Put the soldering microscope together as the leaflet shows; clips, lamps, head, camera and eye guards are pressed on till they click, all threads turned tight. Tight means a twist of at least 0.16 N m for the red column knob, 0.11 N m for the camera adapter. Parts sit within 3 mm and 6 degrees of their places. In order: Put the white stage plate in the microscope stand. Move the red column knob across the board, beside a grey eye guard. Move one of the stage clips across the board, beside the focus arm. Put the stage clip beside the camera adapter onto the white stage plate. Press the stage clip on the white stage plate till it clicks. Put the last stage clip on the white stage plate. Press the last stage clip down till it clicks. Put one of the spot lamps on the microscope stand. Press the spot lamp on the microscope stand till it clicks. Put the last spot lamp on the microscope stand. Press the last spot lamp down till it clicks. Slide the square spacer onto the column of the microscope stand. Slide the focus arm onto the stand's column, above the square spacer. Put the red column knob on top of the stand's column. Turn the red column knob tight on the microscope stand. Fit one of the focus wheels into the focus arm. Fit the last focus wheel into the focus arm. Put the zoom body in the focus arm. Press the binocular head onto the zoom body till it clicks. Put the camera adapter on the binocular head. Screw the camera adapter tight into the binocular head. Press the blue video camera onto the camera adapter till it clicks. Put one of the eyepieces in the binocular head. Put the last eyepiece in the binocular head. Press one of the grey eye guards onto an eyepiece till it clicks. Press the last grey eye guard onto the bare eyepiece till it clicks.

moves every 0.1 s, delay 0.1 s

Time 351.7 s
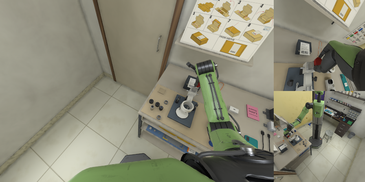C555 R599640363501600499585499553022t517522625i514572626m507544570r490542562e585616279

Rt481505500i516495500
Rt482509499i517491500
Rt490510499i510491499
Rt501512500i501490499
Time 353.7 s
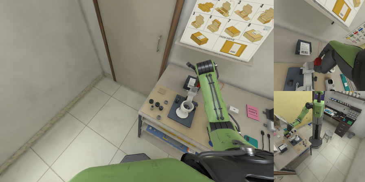C555 R599640363501600499585500553023t516521624i515573625m507544570r490542562e585616279

Rt481508500i518492500
Rt486510500i513491500
Rt496511500i503490499
Rt505512500i495489498
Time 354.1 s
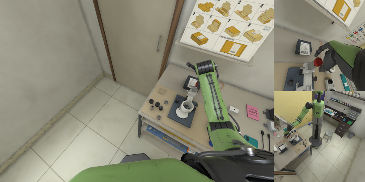C555 R599640363501600499585500553009t496530625i534564625m507544570r490542562e585616280

Rt510513499i493488497
Rt511508500i494492498
Rt510506500
Rt511504499i494494497
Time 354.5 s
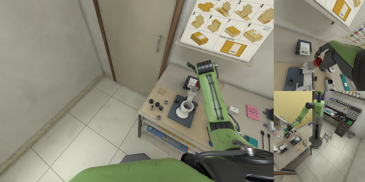C555 R599640363501600499585500553004t500534625i530561625m507544570r490542562e585616279

Rt512505499i493494497
Rt513506498i492494497
Rt513508497i491493497
Rt513509497i491491497
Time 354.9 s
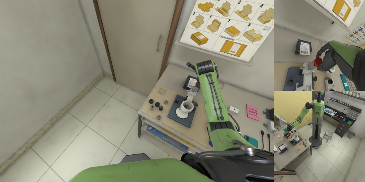C555 R599640363501600499585500553013t506528625i523566625m507544570r490542562e585616280

Rt512511497i493490497
Rt510512497
Rt505499500i498502500
Rt503496499i499505500
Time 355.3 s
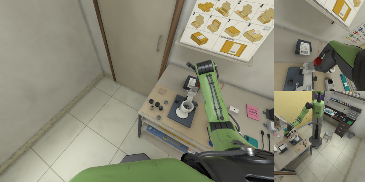C555 R599640363501600499585500553017t515525625i515568625m507544570r490542562e584616280

Ri499505500
Rt495497500i504503500
Rt487501500i512499500
Rt481506500i518494500
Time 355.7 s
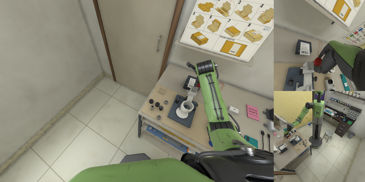C555 R599640363501600499585500553023t511521625i519573625m507544570r490542562e585616279

Rt483509500i516492500
Rt492510500i508491499
Rt502512500i498489498
Rt509513499i493487497
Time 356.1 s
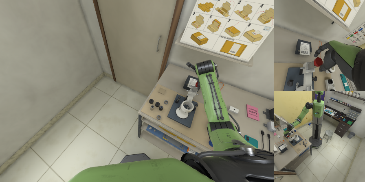C555 R599640363501600499585500553010t496530625i534564625m507544570r490542562e585616280

Rt511509500i493491498
Rt511507500
Rt511506500i494493498
Rt512507499i493493497
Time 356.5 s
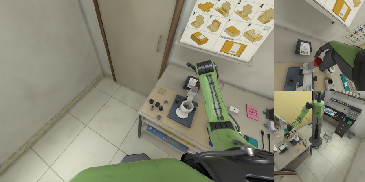C555 R599640363501600499585500553008t500531625i530562625m507544570r490542562e585616280

Rt513508498i492493497
Rt514508498i492493497
Rt514510497i492492497
Rt513511497i492491497
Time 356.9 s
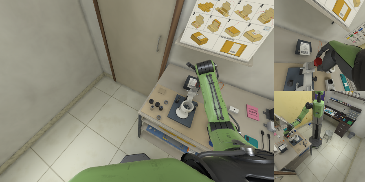C555 R599640363501600499585500553015t508526625i522567626m507544570r490542562e585616280

Rt512513496
Rt506500499i496501500
Rt504498499i499504500
Rt502496500i499505500
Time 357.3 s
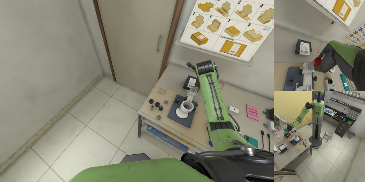C555 R599640363501600499585500553019t516523624i515570625m507544570r490542562e585616280

Rt498497500i501504500
Rt490499500i509501500
Rt483504500i516496500
Rt481509500i518492500
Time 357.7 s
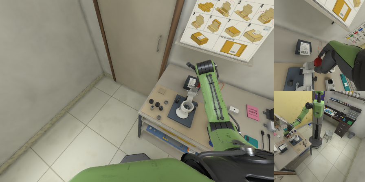C555 R599640363501600499585500553023t511521625i520573625m507544570r490542562e585615279

Rt488510500i511491500
Rt499511500i502490499
Rt507513500i494488498
Rt510513499i493488497
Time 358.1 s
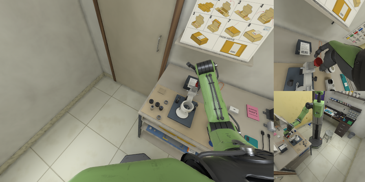C555 R599640363501600499585500553006t497532625i532561625m507544570r490542562e585616280

Rt511508500i494492498
Ri494493497
Rt512506499i493493497
Rt513507498i492493497
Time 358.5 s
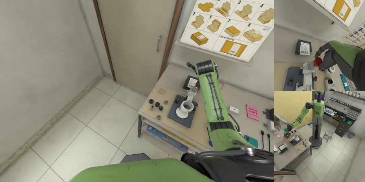C555 R599640363501600499585500553008t500531625i529563625m507544570r490542562e585616279

Rt514508498i492493497
Rt515509497i492492497
Rt514511497i493491497
Rt513512497i494490497
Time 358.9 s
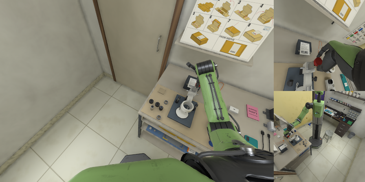C555 R599640363501600499585500553016t510525625i520567626m507544570r490542562e584616279

hold
Rt504499499i497503500
Rt502496499i498505500
Rt500496499i499505500
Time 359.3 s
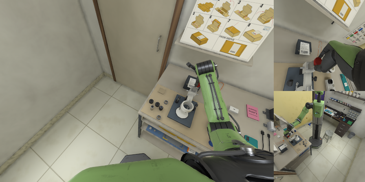C555 R599640363501600499585500553019t516523625i514570625m507544570r490542562e585616279

Rt494498500i506503500
Rt486502500i514498500
Rt481507500i518493500
Rt485510500i514491500
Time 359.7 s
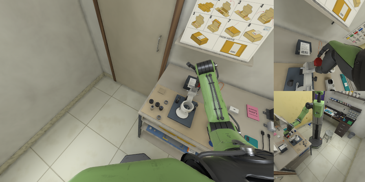C555 R599640363501600499585500553020t503523625i527571626m507544570r490542562e585616280

Rt494510500i505491499
Rt504512500i497489498
Rt509513499i493488497
Rt511508500i494491498
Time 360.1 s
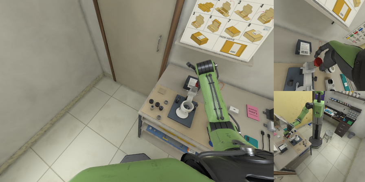C555 R599640363501600499585500553005t498533625i531561625m507544570r490542562e585616280

Ri494493498
Rt510504500
Rt511505499i493494497
Rt512506498i492493497
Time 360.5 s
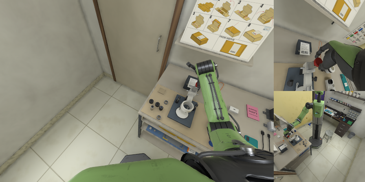C555 R599640363501600499585500553007t501532625i529562625m507544570r490542562e585615280

Rt513507497i491493497
Rt513509497i492492497
Rt513511497i494490497
Rt511512497i496489497
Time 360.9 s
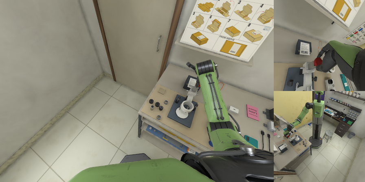C555 R599640363501600499585500553015t511526625i518568625m507544570r490542562e584616280

Rt506499500i497502500
Rt503497500i498504500
Rt502496500i499505500
Rt497497500i503504500
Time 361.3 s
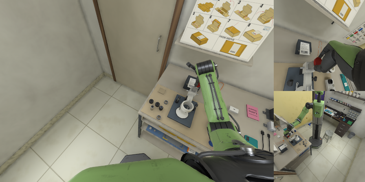C555 R599640363501600499585500553020t516523625i514571625m507544570r490542562e585616280

Rt488500500i510500500
Rt481505500i517495500
Rt482509499i517491500
Rt490510499i509491499
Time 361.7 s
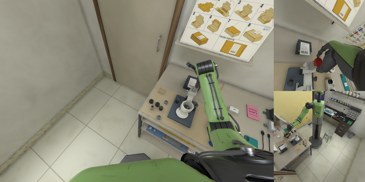C555 R599640363501600499585500553017t499525625i531569626m507544570r490542562e585616280

Rt501511500i500490499
Rt508512500i494488498
Rt510512499i493488497
Rt511508500i494492498
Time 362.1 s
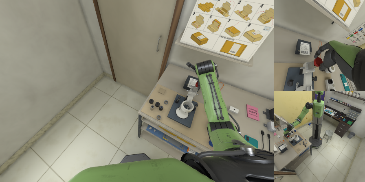C555 R599640363501600499585500553005t498532625i532561625m507544570r490542562e585616280

Rt511506499i494493497
Rt512505499i493494497
Rt513506498i492494497
Rt513507498i491493497
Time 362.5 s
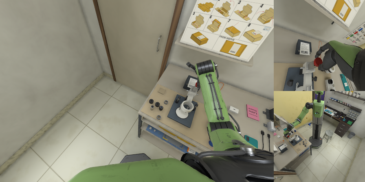C555 R599640363501600499585500553010t503529625i527564625m507544570r490542562e584616280

Rt514509497i492492497
Rt513511497i493491497
Rt512512497i495489497
Ri497489497
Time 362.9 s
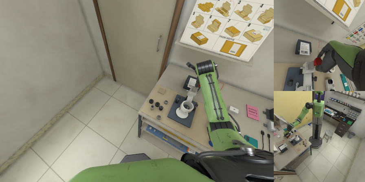C555 R599640363501600499585500553016t511525625i518568625m507544570r490542562e584616280

Rt505498500i497503500
Rt505496500i499506500
Rt502496500
Rt492498500i507503500
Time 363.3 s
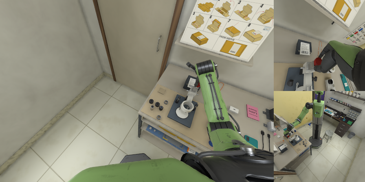C555 R599640363501600499585500553021t517522625i514572625m507544570r490542562e585616279

Rt484503500i515497500
Rt480508500i518492500
Rt487510499i513490499
Rt497511500i504490499
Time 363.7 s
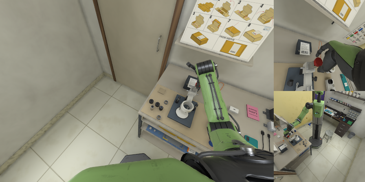C555 R599640363501600499585500553014t497527625i533567625m507544570r490542562e585616280

Rt506512500i496489498
Rt509513499i492488497
Rt511508500i494492498
Ri494493498
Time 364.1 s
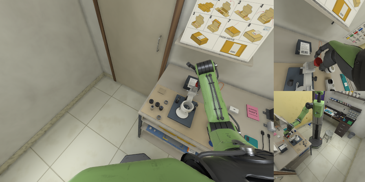C555 R599640363501600499585500553004t499533625i531561625m507544570r490542562e585616280

Rt510504499i494494497
Rt512505499i493494498
Rt514505498i492494497
Rt516505498i491494497
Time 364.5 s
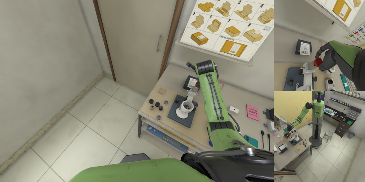C555 R599640363501600499585500553007t500532624i527563625m507544570r490542562e584616279

Rt517507498i491493497
Rt517509498i493491498
hold
Rt512497501i497502500
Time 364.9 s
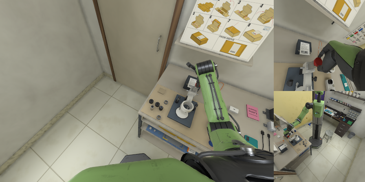C555 R599640363501600498585500553014t507527624i516568626m507544570r490542562e584616280

Rt510494501i498505500
Rt508494501i498506500
Rt498497500i504504500
Rt487501500i512499500
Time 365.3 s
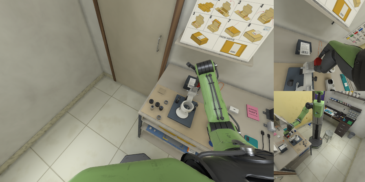C555 R599640363501600499585500553022t516522625i514573626m507544570r490542562e585616279

Rt481506500i517494500
Rt483509499i516491499
Rt493510499i508491499
Rt503512500i499489499
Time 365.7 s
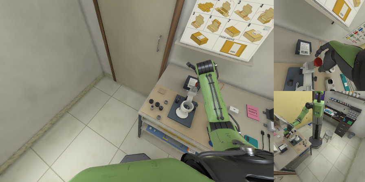C555 R599640363501600499585500553011t496529624i534565625m507544570r490542562e585616280

Rt509513500i493488498
Rt511508500i493491498
Rt511507500
Rt511507499i494493497
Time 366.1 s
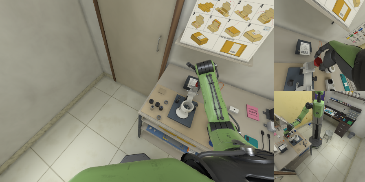C555 R599640363501600499585500553006t499532625i531561625m507544570r490542562e585616280

Rt512507499i493494497
Rt514507499i492494497
Rt516506498i491494497
Rt518507498i491493497
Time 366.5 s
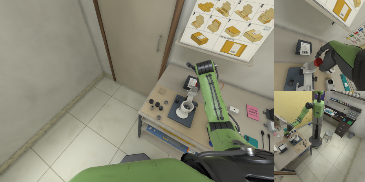C555 R599640363501600499584499554008t499531624i526563625m507544570r490542562e585616279

Rt519508498i492492497
Rt518509498i494490497
Rt514509499i498491498
Rt512504500i499496499
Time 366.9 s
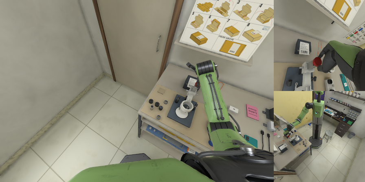C554 R599641363501600498585500553012t506529623i515566625m507544570r490542562e584616280

R496498503t511495501i499504500
Rt511492501i498507500
hold
R500500501t502497500
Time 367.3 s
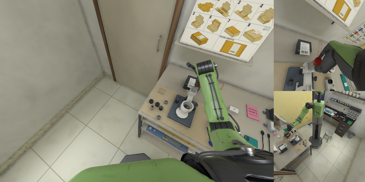C555 R599640363501600499585500553021t516523624i514572625m507544570r490542562e585616279

Rt499499500i500501500
Ri501500500
Rt500501500i501500500
Rt499500500m500500502r500499502
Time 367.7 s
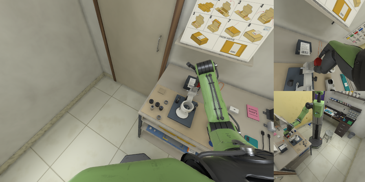C555 R599640363501600499585500553023t516521624i515574625m507544570r490542562e584616280

Rt499499500m499499505r500499504
Rt499499500
R499495500m500500502
R499489500500501500500
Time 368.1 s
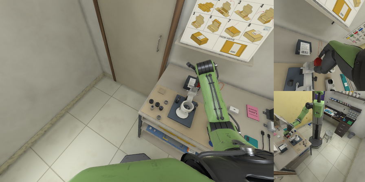C555 R599640363501600499585500553023t515520624i515574625m506543574r490541566e584615280

R498484500
R496483500500501500500
R496488500m500500501
R498495500
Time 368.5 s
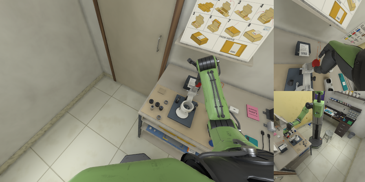C555 R598633363501600499585499552024t515520624i515574625m507544574r490541566e585614282

R500499500
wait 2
Rt500498501i500502501m500500502
Rt500490502i501508502m499501515
Rt500481501i502521501m497519538
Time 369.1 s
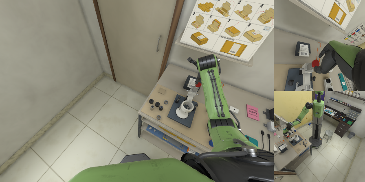C555 R598633363501600499585500552026t515519625i515575626m507544576r490541566e585614282

Rt501477500i507524500m496546547
Rt500478497i507519498m499557534
Rt500485497i506510498m502546513
Ri503507498m503521501
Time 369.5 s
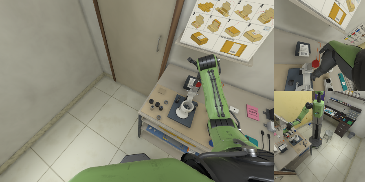C555 R598633363501600499585500552080t515496625i521599626m503583624r490541566e585614282

Rt500496499i501504499m502509499
Rm501503500
hold
Rt500505501i500499500m500498500
